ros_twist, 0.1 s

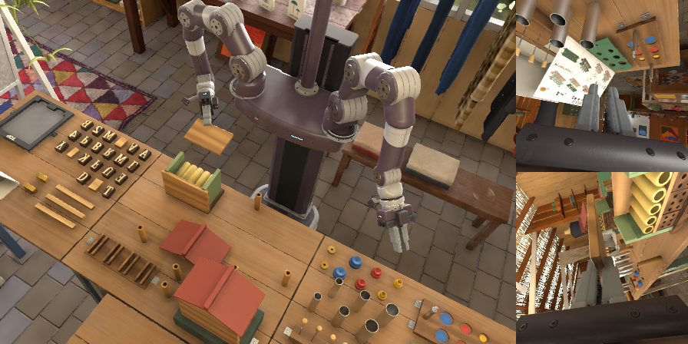R 205 -273 230, 80 59 -14, -17 -1 -99, 9. L 347 524 282, 50 58 -64, -76 65 1, 14. Base. Camera 1071 366 1352, -55 -26 -80, -50 87 6

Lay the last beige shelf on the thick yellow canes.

right_twist: {linear: {x: -0.028, y: -0.006, z: 0.001}, angular: {x: 0.16, y: 0.00, z: -0.26}}
right_gripper: {position: 0.000}
left_twist: {linear: {x: 0.000, y: 0.000, z: 0.000}, angular: {x: 0.00, y: 0.00, z: 0.00}}
left_gripper: {position: 0.014}
cmd_vel: {linear: {x: 0.000, y: 0.000}, angular: {z: 0.00}}
